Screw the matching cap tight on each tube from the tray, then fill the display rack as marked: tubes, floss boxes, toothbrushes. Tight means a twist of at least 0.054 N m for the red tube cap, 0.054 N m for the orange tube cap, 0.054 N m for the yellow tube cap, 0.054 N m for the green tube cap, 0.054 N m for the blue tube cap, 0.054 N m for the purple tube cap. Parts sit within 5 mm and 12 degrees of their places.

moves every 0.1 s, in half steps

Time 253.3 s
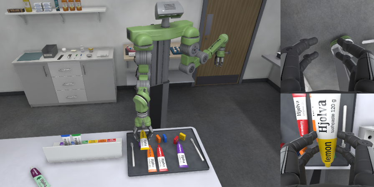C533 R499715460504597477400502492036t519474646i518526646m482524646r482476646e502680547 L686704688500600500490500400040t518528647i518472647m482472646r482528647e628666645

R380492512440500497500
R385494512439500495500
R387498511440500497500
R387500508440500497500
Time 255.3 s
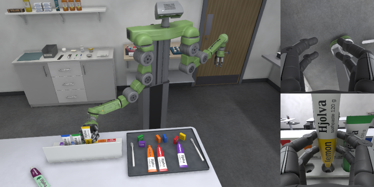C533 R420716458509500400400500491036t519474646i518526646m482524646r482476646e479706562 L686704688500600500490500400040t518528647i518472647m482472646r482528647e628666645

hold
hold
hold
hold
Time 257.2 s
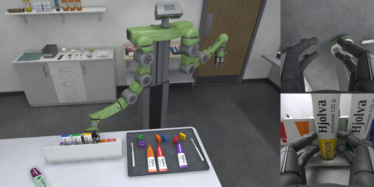C533 R420728458509500400400500491036t519474646i518526646m482524646r482476646e477709561 L686704688500600500490500400040t518528647i518472647m482472646r482528647e628666645

hold
hold
hold
R498500501500498500500t500506499i500490498m500492498r500508498
R498500501500496500500t500499500i500499500m500499500r500501500
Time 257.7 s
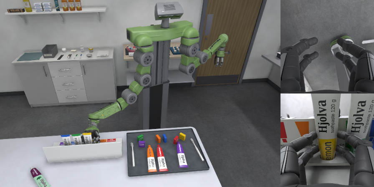C533 R420728458510500400400500490037t519473646i518526646m482525646r482475646e477708561 L686704688500600500490500400040t518528647i518472647m482472646r482528647e628666645

Ri500501500m500501500r500499500
Rt500499500i500502500m500502500r500499500
Rt500499500i500502500m500502500r500498500
Rt500498500i500502500m500502500r500498500
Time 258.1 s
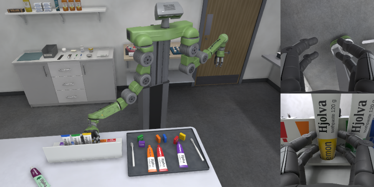C533 R420728458510500401401500490041t519471646i518529647m482527646r482473646e476708560 L686704688500600500490500400040t518528647i518472647m482472646r482528647e628666645

hold
R500498500500502500500m500502500r500498500
Rt500499500i500501500m500502500r500498500
Rm500502500r500498500
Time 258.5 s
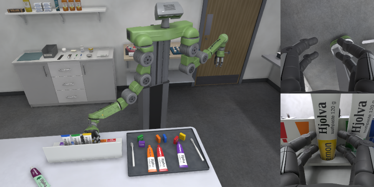C533 R420728458510500400400500490044t519470646i518530647m482530646r482470646e477708560 L686704688500600500490500400040t518528647i518472647m482472646r482528647e628666645

R500500500m500502500r500498500
hold
hold
R497500529
R500496556503500501500
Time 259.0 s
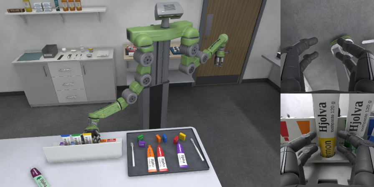C533 R420728462509500400400500491045t519470646i518530647m482531646r482469646e477709562 L686703688500600500490500400040t518528647i518472647m482472646r482528647e628666645

R521474559513500503500
R549450542524500503500t500498500i500503500m500502500r500498500
R577434519538500503500
R598428499547498503500t500498500
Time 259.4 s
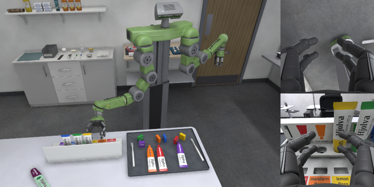C533 R432718469509522403400500491048t519468646i518532646m482532646r482468646e490708570 L686704688500600500490500400040t518528647i518472647m482472646r482528647e628666645

R611434484552498505500i500501500
R612448476555500503500e530470502
R610464473558500504500
R606478470558500504500
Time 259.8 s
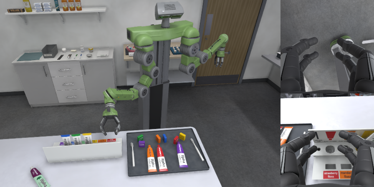C533 R456710465507559420400500491049t519467646i518533646m482532646r482468646e498702571 L687704688500600500490500400040t518528647i518472647m482472646r482528647e628666645

R607492468558500504500
R605504468558500504500
R605516468558500504500
R607526468558500504500
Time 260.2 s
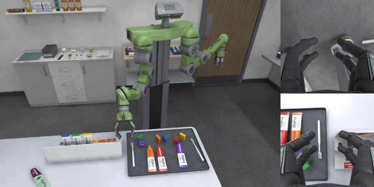C533 R479712459504587451400500492049t519467646i518533646m482532646r482468646e497692558 L686704688500600500490500400040t518528647i518472647m482472646r482528647e628666645

R607540468558500504500
R605552468558500504500
R602562470554500504500
R599568474548502502500
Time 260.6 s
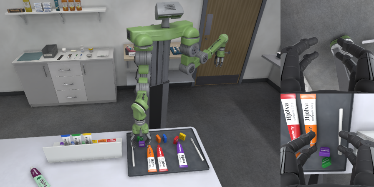C533 R501724453500600491400500492049t519467646i518533646m482532646r482468646e502680537 L687704688500600500490500400040t518528647i518472647m482472646r482528647e628666645

R588564479539502502500
R571552486528500501500
R539530493513500500500
R512510501
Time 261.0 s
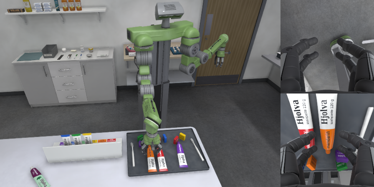C533 R514733451499600509400499493049t519467646i518533646m482532646r482468646e509673523 L687704688500600500490500400040t518528647i518472647m482472646r482528647e628666645

hold
hold
hold
R497502499
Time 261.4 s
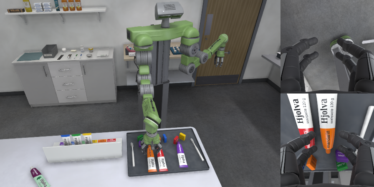C533 R514733451499600508400500493049t519467646i518533646m482532646r482468646e509674523 L686704688500600500490500400040t518528647i518472647m482472646r482528647e628666645

R496514497
R492534497499500498500
R491546500
R492540502
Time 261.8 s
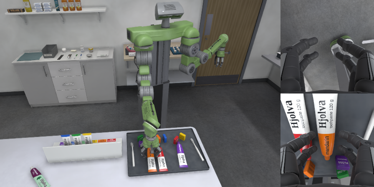C533 R513741451500600508400500493049t519467646i518533646m482532646r482468646e508676522 L687704688500600500490500400040t518528647i518472647m482472646r482528647e628666645

R496530502
R498522501
R496512500
R491504500
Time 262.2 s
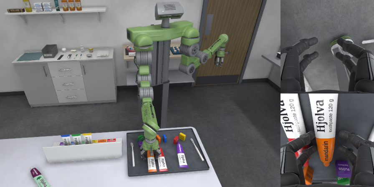C533 R513745451500600508400500493049t519467646i518533646m482532646r482468646e508679522 L687704688500600500490500400040t518528647i518472647m482472646r482528647e628666645

R487500500
R487500500
R494500501
R504500503
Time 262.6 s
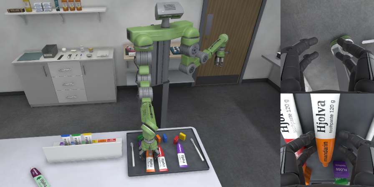C533 R511745451500600508400501493049t519467646i518533646m482532646r482468646e507679522 L686704688500600500490500400040t518528647i518472647m482472646r482528647e628666645

R508500503
hold
Rt500505500i500495500m500495500r500505500
R498500501i500490500m500491500
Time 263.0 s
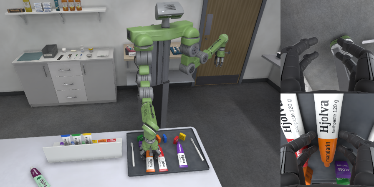C533 R512745451500600508400500493045t519469647i518531647m482530646r482469646e508679523 L687704688500600500490500400040t518528647i518472647m482472646r482528647e628666645

Rt500505500i500495500m500496500
Rt500505500i500495500m500496500r500504500
Rt499500500i500501500m500497500r500504500
Rt500499500r500504500
Rt500504499i500495499
Rt500510498i500487497m500490497r500510497
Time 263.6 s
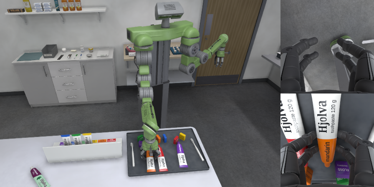C533 R512745451500600508400500493040t518472647i518528647m482525646r482474647e508679522 L687704688500600500490500400040t518528647i518472647m482472646r482528647e628666645

Rt500514496i500480494m500483494r500517494
R496502502t500513496i500480494m500482494r500518494
Rt500513496
R496500502
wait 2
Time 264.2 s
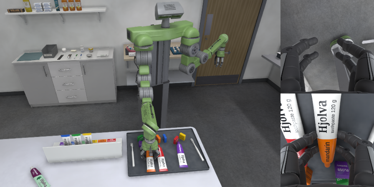C533 R512745451500600508400500493036t518474646i518526646m482524646r482475646e508679523 L687704688500600500490500400040t518528647i518472647m482472646r482528647e628666645

R496478502
R496454502497500499500
R487428502490500498500
R474412507481500498500
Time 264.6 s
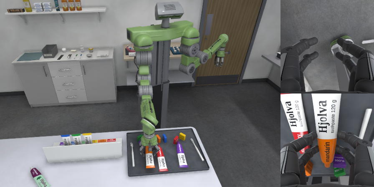C533 R510734451500600503400500493036t518474646i518526646m482524646r482475646e507676525 L687704688500600500490500400040t518528647i518472647m482472646r482528647e628666645

R450404508469498496500
R425410512458498497500
R408422514451500496500
R398438516448500495500
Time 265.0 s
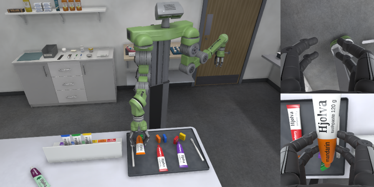C533 R494716452503595470400501492036t518474646i518526646m482524646r482475646e501679541 L686704688500600500490500400040t518528647i518472647m482472646r482528647e628666645

R397454515445500494500
R400468515444500495500
R405480517442500496500
R411488519442500496500
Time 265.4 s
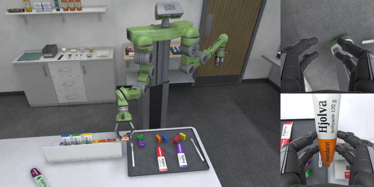C533 R474709455507575434400501491036t518474646i518526646m482524646r482475646e497690560 L686704688500600500490500400040t518528647i518472647m482472646r482528647e628666645

R413496520442500496500
R413502518441500494500
R411508519441500494500
R409516520442500496500
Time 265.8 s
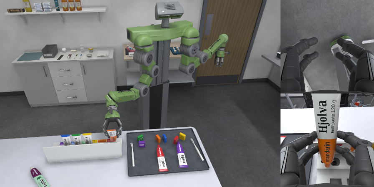C533 R456708459509540409401500490036t518474646i518526646m482524646r482475646e499700571 L687704688500600500490500400040t518528647i518472647m482472646r482528647e628666645

R405526520442502496500 L497498499
R404536518444502495500
R416546503453502495500
R439548486467502497500
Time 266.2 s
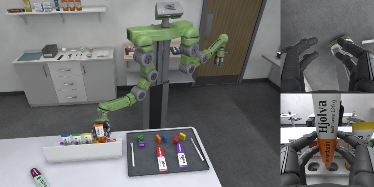C533 R437714460509504401400500491036t518474646i518526646m482524646r482475646e494708570 L686704688500600500490500400040t518528647i518472647m482472646r482528647e628666645

R468532485483502498500
R492512493
hold
hold
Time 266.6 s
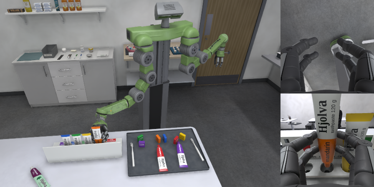C533 R435717459509499400400500491036t518474646i518526646m482524646r482475646e490709568 L686703688500600500490500400040t518528647i518472647m482472646r482528647e628666645

hold
hold
hold
R499502498
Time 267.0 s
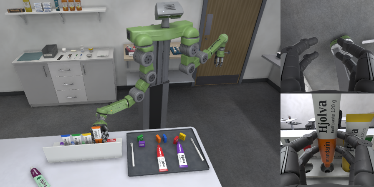C533 R435717459509499400400500491036t518474646i518526646m482524646r482475646e491709568 L686704688500600500490500400040t518528647i518472647m482472646r482528647e628666645

hold
hold
hold
R500518500501498502500
R503536501502498504500
